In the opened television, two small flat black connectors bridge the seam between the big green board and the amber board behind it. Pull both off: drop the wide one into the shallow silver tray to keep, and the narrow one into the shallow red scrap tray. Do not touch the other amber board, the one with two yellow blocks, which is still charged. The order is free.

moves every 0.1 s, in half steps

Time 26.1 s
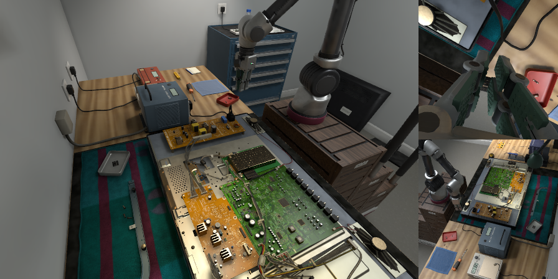C539 R538608485500600498438501579011

R471502611
R471510609
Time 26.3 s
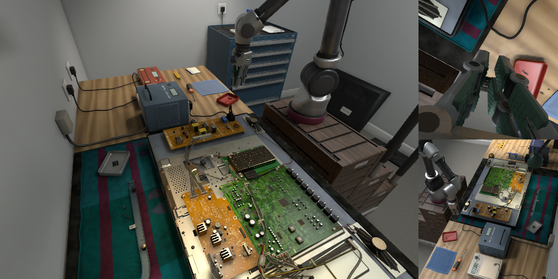C539 R535608496500600498438502578011

R474522608
R475542600
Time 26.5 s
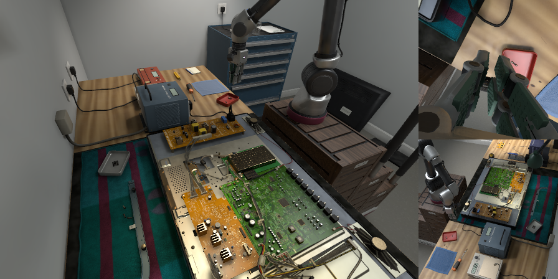C539 R532611507500600498438502578011

R478560590
R482580572
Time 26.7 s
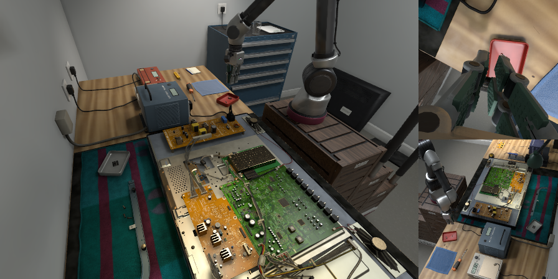C539 R530617516501600498438502578011

R488592553
R490596533
